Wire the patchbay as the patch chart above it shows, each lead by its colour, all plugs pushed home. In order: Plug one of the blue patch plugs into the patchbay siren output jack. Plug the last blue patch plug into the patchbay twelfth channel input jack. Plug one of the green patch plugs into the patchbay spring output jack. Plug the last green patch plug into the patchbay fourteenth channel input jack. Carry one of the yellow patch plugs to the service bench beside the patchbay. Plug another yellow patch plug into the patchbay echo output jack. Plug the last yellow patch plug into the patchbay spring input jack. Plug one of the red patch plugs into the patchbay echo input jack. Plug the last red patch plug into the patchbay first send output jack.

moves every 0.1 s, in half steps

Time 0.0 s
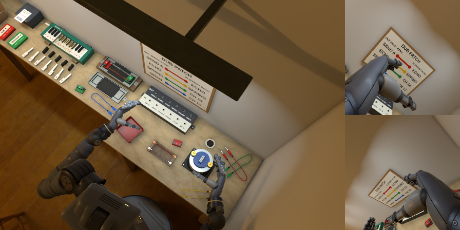C569 R539809310440501580580502560096t515488623i521606624m504606625r487607622l472604602e518867209 L464826371600502503502521402096t515512623i521394624m504394625r487393622l472396602e363853291

hold
B499500503
B498500511
B496500523
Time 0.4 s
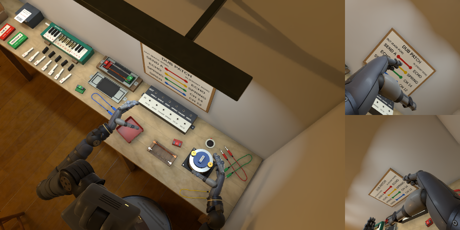C569 R537809312438501579579502562096t515488623i521606624m504606625r487607622l472604602e518867210 L461826371600502505504521402096t515512623i521394624m504394625r487393622l472396602e362853290

L496500499 B493500535
R496498501 B490500545
B489499554
B488499562
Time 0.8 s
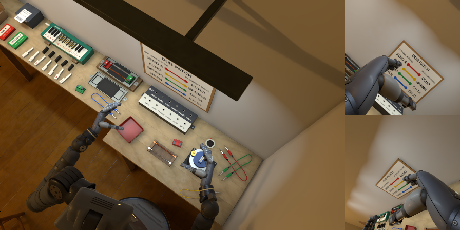C569 R523809321428501569569502572096t515488623i521606624m504606625r487607622l472604602e519867217 L439826369598502519518521404096t515512623i521394624m504394625r487393622l472396602e354852276

R500500500 L498500500 B486499568
B485499573
R498500500 B484499578
B483499580
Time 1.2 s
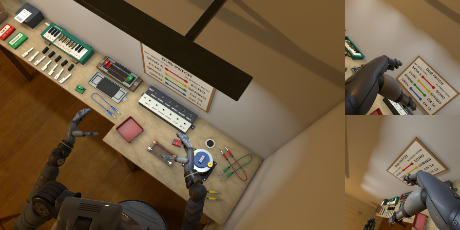C569 R499809332414501551551502586096t515488623i521606624m504606625r487607622l472604602e519867229 L407826360592502540539521410096t515512623i521394624m504394625r487393622l472396602e344852252

B483499580
B484499578
B485499576
B486499571
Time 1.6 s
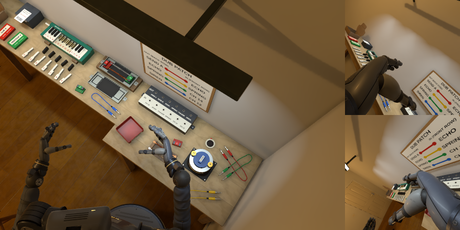C569 R473809338405501530530502595096t515488623i521606624m504606625r487607622l472604602e515867242 L377826343580502560558521421096t515512623i521394624m504394625r487393622l472396602e341852223

R502500500 B487499565
B488499557
B490499548
B492499538
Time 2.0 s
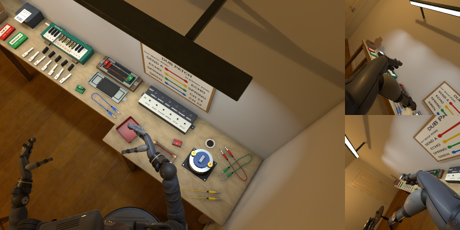C569 R454809337401501514514502599096t515488623i521606624m504606625r487607622l472604602e511867251 L358826327569502572570521432096t515512623i521394624m504394625r487393622l472396602e342852201

R504500501 L504500503 B494500527
B496500516
R504502501 L504500503 B501500507
L502500502 B510500508
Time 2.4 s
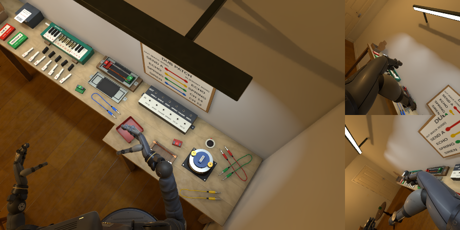C569 R449809337401501510510502599096t515488623i521606624m504606625r487607622l472604602e510867253 L354826323566502575573521435096t515512623i521394624m504394625r487393622l472396602e344852195

B524500516
B538501527
R495504513 B550501536
L496504509 B557502541
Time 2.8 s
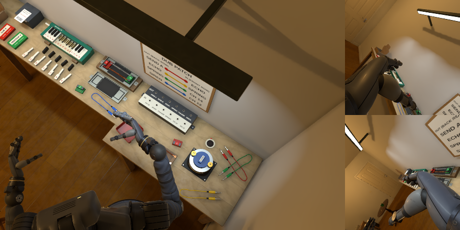C569 R438809355400501502502502600096t515488623i521606624m504606625r487607622l472604602e506867273 L344826334560502580578521441096t515512623i521394624m504394625r487393622l472396602e345853204

B561502543
B559502543
B553502538
B544501531
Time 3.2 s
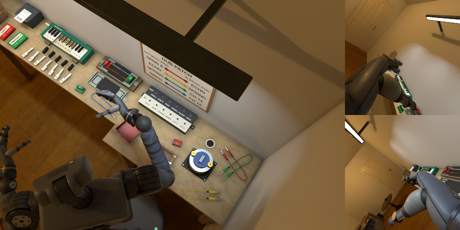C569 R419810380401501490490502599096t515488623i521606624m504606625r487607622l472604602e496867306 L328826347549502587585520451096t515512623i521394624m504394625r487393622l472396602e345852217

B532501521
B516500511
R506496491 L503496495 B504500500
B499500487
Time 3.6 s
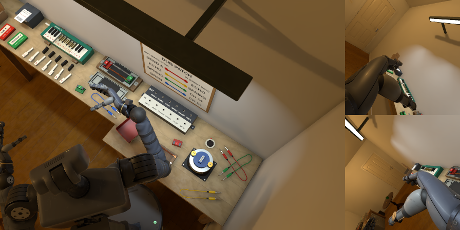C569 R414810386401501487487502599096t515488623i521606624m504606625r487607622l472604602e492867317 L324826351547502588586520453096t515512623i521394624m504394625r487393622l472396602e345852223

B500500475
L502500502 B501500464
R500504510 L500504508 B501500454
L503502507 B501500446
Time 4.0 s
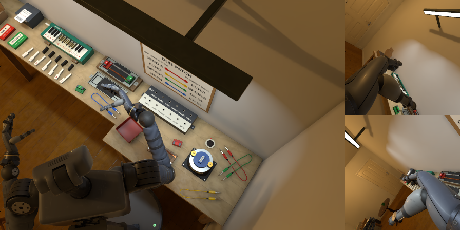C569 R428810386400501499499502600096t515488623i521606624m504606625r487607622l472604602e497867311 L334826362557502582580520444096t515512623i521394624m504394625r487393622l472396602e341853231

B501500438
B501500431
R503498496 B501500426
R502500500 B502500423
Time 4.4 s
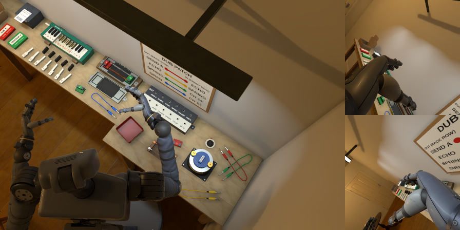C569 R453809383402501519519502598096t515488623i521606624m504606625r487607622l472604602e504867296 L356826379573502569567521428096t515512623i521394624m504394625r487393622l472396602e336853249

B502500421
B501500420
B501500421
B501500425
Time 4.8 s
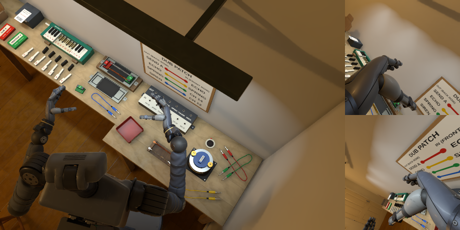C569 R476809376408501539539502592096t515488623i521606624m504606625r487607622l472604602e509867278 L381826392585502552551521416096t515512623i521394624m504394625r487393622l472396602e334853272

B502500430
B501500437
B501500444
B501500453
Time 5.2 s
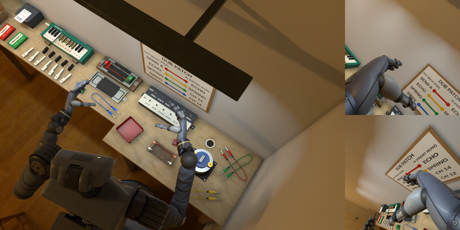C569 R497809364418501558558502582096t515488623i521606624m504606625r487607622l472604602e509867262 L408826399594502533532521407096t515512623i521394624m504394625r487393622l472396602e336853290

B501500463
R498500502 L498500500 B500500475
B500500486
L496500501
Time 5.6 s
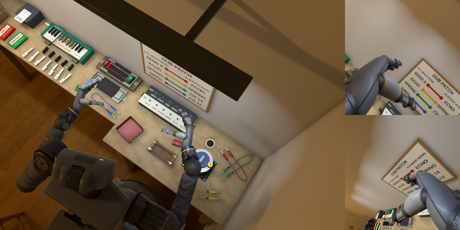C569 R504809359422501563563502578096t515488623i521606624m504606625r487607622l472604602e508867256 L416826400596502527526521406096t515512623i521394624m504394625r487393622l472396602e338853298

hold
L498500500
hold
hold
hold
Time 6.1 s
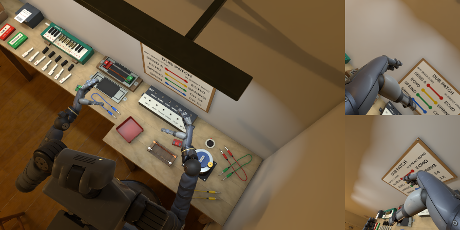C569 R503809359422501563563502578096t515488623i521606624m504606625r487607622l472604602e508867256 L416826400596502527526521406096t515512623i521394624m504394625r487393622l472396602e338853298

hold
Li498500500m500512501r500507501l500501500
Li496500500m500543488r500533498l502518507
Li495500500m501558464r502561474l505549500
Lm502543455r502554453l507562474
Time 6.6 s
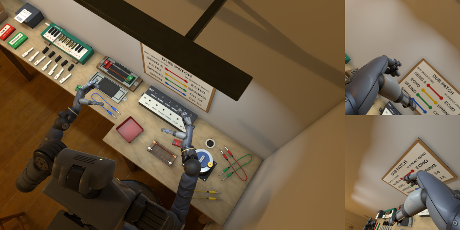C569 R503809359422501563563502578096t515488623i521606624m504606625r487607622l472604602e508867256 L416826400596502527526521406087t515512623i518395624m504426620r487417622l473407607e338853298

Li498500500m502519466r504529453l505542454
Lm501504486r502506473
Lm500502493r500501491l501500481
Lm500500496r500500495l501499493
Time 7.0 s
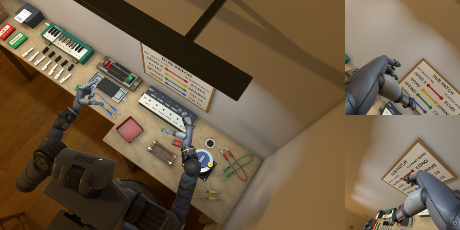C569 R503809359422501563563502578096t515488623i521606624m504606625r487607622l472604602e508867256 L416826400596502527526521406072t515512623i515395624m506456578r490460570l478461563e338853298

Rm500499500 Lm500500497
Ri498500500m500488501r500494501l500499500
Ri496500500m500457488r500467498l502482507
Ri495500500m502442464r502439474l505451500
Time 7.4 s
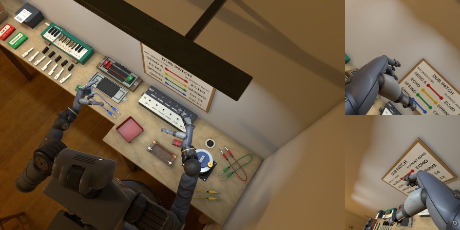C569 R503809359422501563563502578094t515488623i519606624m504587624r487595623l472599605e508867256 L416826400596502527526521406072t515512623i515394624m506456575r490460567l479461560e338853298

Rm502458455r502446453l507438474
Ri498500500m502482466r504471452l505458454
Rr502493474
Rm500498493r500499492l501500481
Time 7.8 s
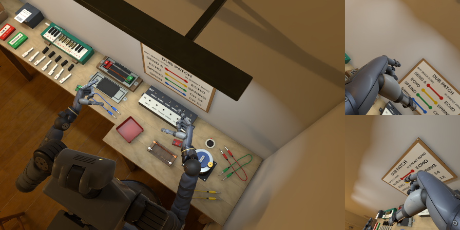C569 R503809359422501563563502578072t515488623i516605624m506545580r490540574l478538571e508867256 L416826400596502527526521406072t515512623i515394624m506456575r490460567l479461560e338853298

Rr500500495l501501493
R504504499t500507501i500493501m500500497r500501496 L500504502498502502500t500493502i500507502
R511512498498500500500t500512501i500489501 L500512508494506507500t500488501i500511501
R519520496494500499500t500513501i500487501 L500522512491510514500t500489501i500512501
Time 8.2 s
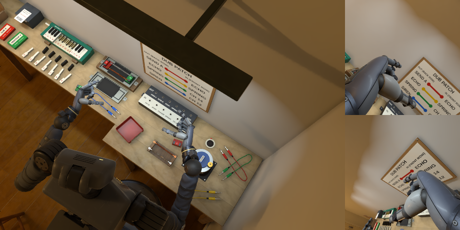C569 R504810359422502563563502578061t515495624i515598625m506544574r490540567l479539560e508867255 L416827401597505525524519405062t515506625i515402626m506456575r490460567l479461560e336852299

R530528494492500500500t500511497i500487491 L498530518487514522500t500490499i500512495
R536534493492500500500t500511491i500486486 L498536518485516525500t500491494i500512487
R538538493490502500500t501513483i501488484 L501542516486516528500t500489487i501512483
R540542492490502500500i501490491 L500546512488516528500t501489484i501510488
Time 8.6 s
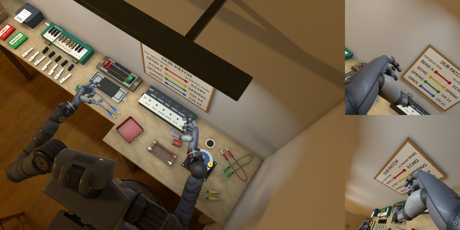C569 R511817358422506563563507577035t516511616i516579612m506544574r490540567l479539560e511865250 L415835404596524513510513401038t516491619i516420613m506456575r490460567l479461560e327845309

R540544492488500500500t500511491i501490496 L500548508490516529500t501490488i501510495
R543544490488500500500t500511497i500494499 L500552502494516531500t501488494i501510499
R545544491488500498500t501510499i501495500 L498554498498516532500t501490498i501506500
R545544491490502498500t500500499i500498499r500500499 L499554494502518531500t500496499i500504500
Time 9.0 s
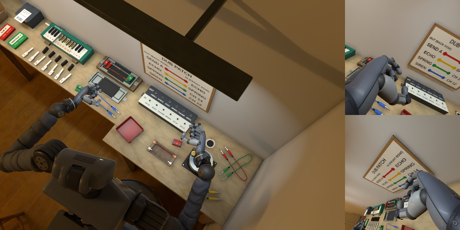C569 R520827356423512562563513576018t517524607i517570608m506544574r490540567l479539560e515863245 L415847404589545500496508400019t517477607i517431608m506456575r490460567l479461560e320836318

R544544493490502500500t500504498i501491497m500500498r500500497l500500498 L499554494504518531500i500502500
R542544492488500500500t500499500i500498500m501500500r500500499l500499500 L499554494506520530500
R542542492488500500500t501502500m500500501 L498554498507522528500t500497500
R542542492490502500500t500502500i500498500m500500501l500500501 L498554500507522528500t500498500
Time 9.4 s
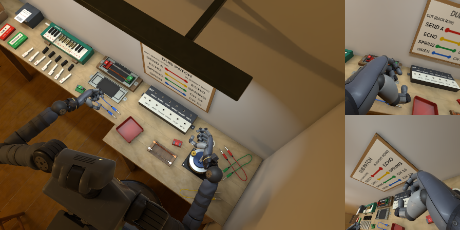C569 R530837354423517562564519575015t517525606i517566607m506544574r490540565l479539559e518861242 L414860402577563489479510403017t517476607i517433608m506457575r490460567l479461560e316829327

R542544492488502498500t501511496i502489495m500500498r500500498l500501498 L498552502507524526500t501496499i501505498m500500499r500499498l500500499
R545548491488500498500t500501500i500501500m500500501r500500501l500501500e513494498 L497552504505526524500t501498500i500501500m500500499r500500499l500501500
R551550490488500500500m500500501l500500501 L496554507503526523500t501496499i501504499r500500499
R555554491486502499500 L498558510505526524500t500499500i499498500m500500501
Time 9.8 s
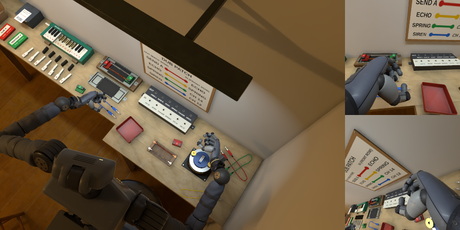C569 R540847352423522560564525572010t517529605i518564607m506544574r490540566l479540559e521860241 L413872403561577479460508409011t518472606i518435607m506457574r490460566l479461559e316823338

R555556489484502499500t500498501 L502558513505528524500
R555558489484500499500 L505556513505526524500t500501501
R555556489486500499500 L509554514508526522500
R551550490488502500500 L510554512510524522500t500501500
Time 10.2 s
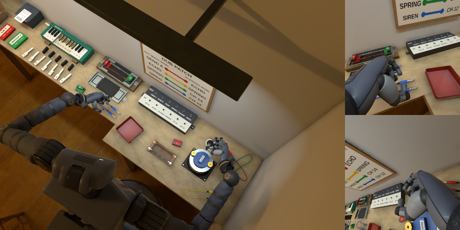C569 R552860350424529558565533569013t517527606i517567607m506544574r490540566l479539560e526857241 L413885405542586473441503419012t517472607i517433607m506457575r490460566l479461560e321826347

R542542492490502500500 L510552512508518520500
R529530496492500498500 L506548509507512514500
R515518497494500499500 L505540505505508507500
R507508497 L502528500501504504500
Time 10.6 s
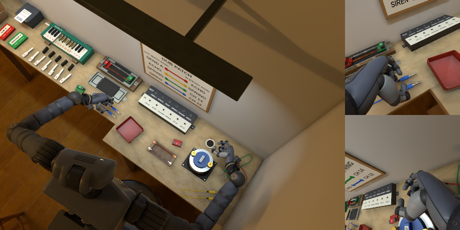C569 R558867348424533556565536567013t517527606i517567607m506544574r490540566l479539560e529856243 L415895407530592473433500426013t517473606i517433607m506457575r490460566l479461560e327832350

L500512500
hold
L500500500
hold
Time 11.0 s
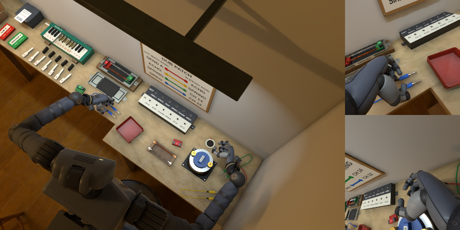C569 R559867348424533556565537566013t517527606i517567607m506544574r490540566l479539560e529856243 L415897407529592473432500426013t517473606i517433607m506457575r490460566l479461560e328833350

L498508500502502500500
L495524497502506500500
L493538494500508500500
L495544495500508500500
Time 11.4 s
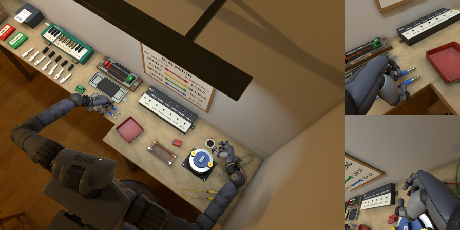C569 R559867348424533556565537566013t517527606i517567607m506544574r490540566l479539560e529856243 L414902407528592473430500429013t517473606i517433607m506457575r490460566l479461560e329835349

L495540497
L496532497
L495524495
L493516494
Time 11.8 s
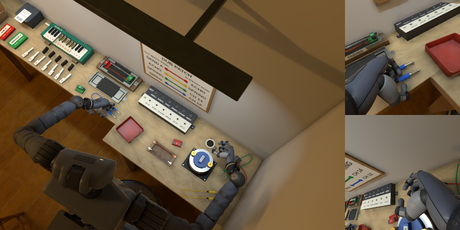C569 R559867348424533556565537566013t517527606i517567607m506544574r490540566l479539560e529856243 L413909406527592472428500430013t517473606i517433607m506457575r490460566l479461560e332839348

L491510494
L491512492i500500501
L493512493
L495510495
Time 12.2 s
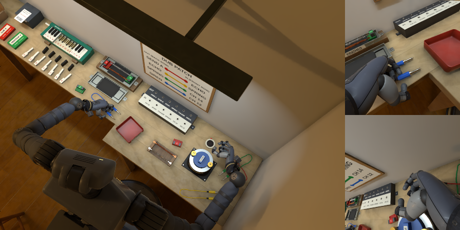C569 R559867348424533556565537566013t517527606i517567607m506544574r490540566l479539560e529856243 L411911405527592473428500430013t517473606i517433608m506457575r490460566l479461560e331839347

L496506497
hold
hold
hold
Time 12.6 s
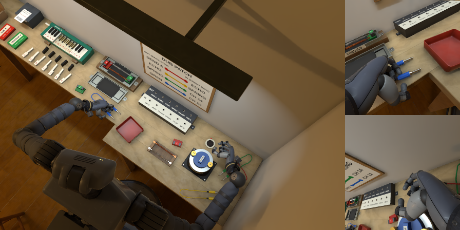C569 R559867348424533556565537566013t517527606i517567607m506544574r490540566l479539560e529856243 L411911404527592473429500430012t518472606i518433608m506457575r490460566l479461560e331839346

Lt500496501i500505500
hold
hold
Lt499497500i500505500
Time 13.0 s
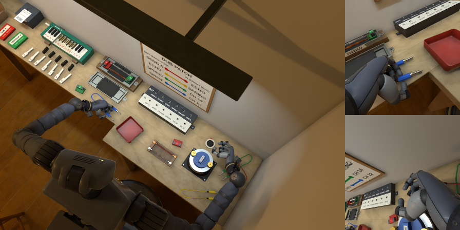C569 R559867348424533556565537566013t517527606i517567607m506544574r490540566l479539560e529856243 L411911404527592473429500430007t518469606i518438608m506457575r490460566l479461560e331839346

hold
Lt499498500i500505500
Lt500497500i501505500
Li501505500
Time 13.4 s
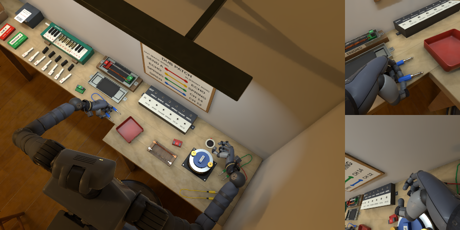C569 R559867348424533556565537566013t517527606i517567607m506544574r490540566l479539560e529856243 L411911404527592473429500430003t518467606i519442608m506457575r490460566l479461560e331839346

Lt500499499i501502499
Lt500493496i501507495m500500497r500499498l500499498
Lt501487493i502512492r500500497l501500497
Lt501486493i502513492m500500497r500500497l501500497
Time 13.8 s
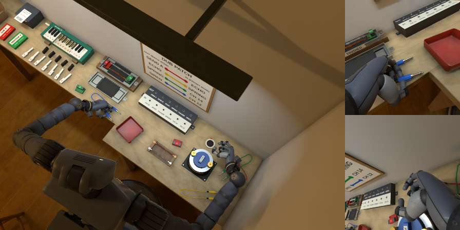C569 R559867348424533556565537566013t517527606i517567607m506544574r490540566l479539560e529856243 L411912404527592473428500430001t518466605i520443607m506457572r490460563l479461557e331839346

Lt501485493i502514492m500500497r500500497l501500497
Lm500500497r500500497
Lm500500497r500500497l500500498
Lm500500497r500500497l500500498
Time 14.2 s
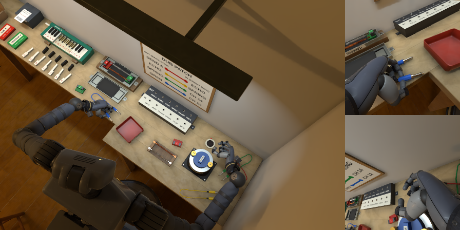C569 R559867348424533556565537566013t517527606i517567607m506544574r490540566l479539560e529856243 L411912404527592473429500430000t518465605i520443607m506457569r490460560l479461555e331839346

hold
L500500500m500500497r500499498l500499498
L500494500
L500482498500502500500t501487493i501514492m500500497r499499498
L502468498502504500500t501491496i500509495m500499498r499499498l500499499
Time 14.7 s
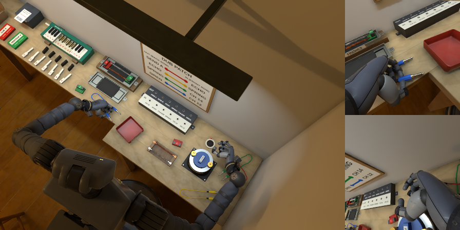C569 R559867348424533556565537566013t517527606i517567607m506544574r490540566l479539560e529856243 L411910404527592472428500431000t518465606i520443607m506457565r490459557l479460552e330838347

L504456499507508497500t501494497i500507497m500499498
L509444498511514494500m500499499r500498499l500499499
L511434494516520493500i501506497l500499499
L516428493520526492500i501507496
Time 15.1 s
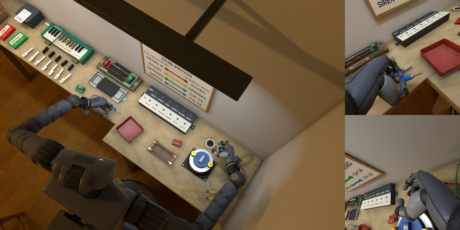C569 R559867348424533556565537566013t517527606i517567607m506544574r490540566l479539560e529856243 L412899404527594477422507438001t518466606i519443608m506455563r490457556l478458551e326833347

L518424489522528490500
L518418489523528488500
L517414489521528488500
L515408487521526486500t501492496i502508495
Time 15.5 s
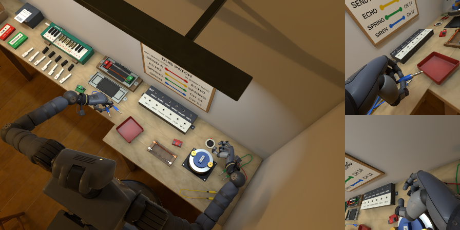C569 R559867348424533556565537566013t517527606i517567607m506544574r490540566l479539560e529856243 L416881402531594487412523458001t518466606i518443608m506455563r490457556l478458551e322827348

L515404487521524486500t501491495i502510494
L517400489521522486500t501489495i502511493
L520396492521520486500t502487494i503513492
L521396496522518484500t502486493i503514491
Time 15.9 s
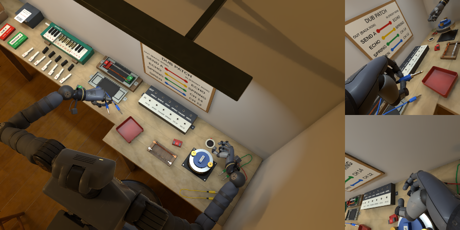C569 R559867348424533556565537566013t517527606i517567607m506544574r490540566l479539560e529856243 L419863400537593496410535475001t518465606i518443608m506455563r490457556l478458551e319822347

L524398503524516482500t502485492i503515490e502494509
L529400508526514483500t502484491i504516489
L532404513528514483500
L536410515529512486500
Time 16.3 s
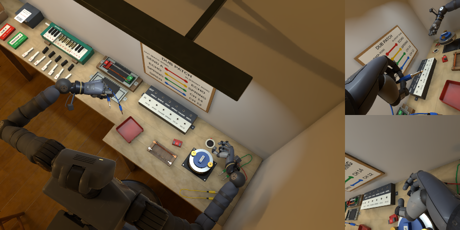C569 R559867348424533556565537566013t517527606i517567607m506544574r490540566l479539560e529856243 L426838402550586509414550496001t518465606i518443608m506455563r490457556l478458551e321821350

L542416513533510488500
L551428508535510491500
L559444500536508495500
L567460491537506499500
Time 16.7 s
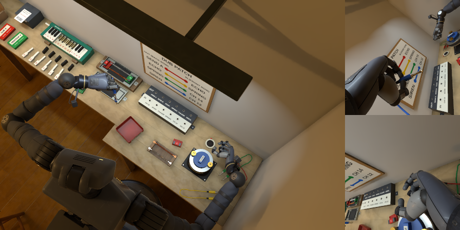C569 R559867348424533556565537566013t517527606i517567607m506544574r490540566l479539560e529856243 L437822404556579526417554516001t518465606i518443608m506455563r490457556l478458551e326821359

L571476484536506505500
L574490478537504508500
L571504474537502510500
L563518472537504510500
